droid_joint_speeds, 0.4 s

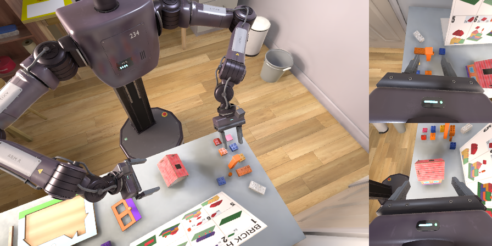R joints 74 71 -83 105 -52 26 -133, 483 -187 160, 10 70 -71, 99 -15 0, 110. L joints 77 55 -84 112 -49 -32 113, 586 143 173, 65 -21 -73, -32 -95 -1, 56. Torso joints 675. Base. Camera 707 -181 851, -40 29 -87, 61 79 -1

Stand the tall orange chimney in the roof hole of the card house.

[-0.01, 0.00, 0.00, 0.00, 0.01, 0.00, 0.00, 0.00, -0.03, -0.05, -0.11, -0.06, 0.17, -0.17, 0.07, 0.49, 0.003, 0.000, 0.000, 0.000]
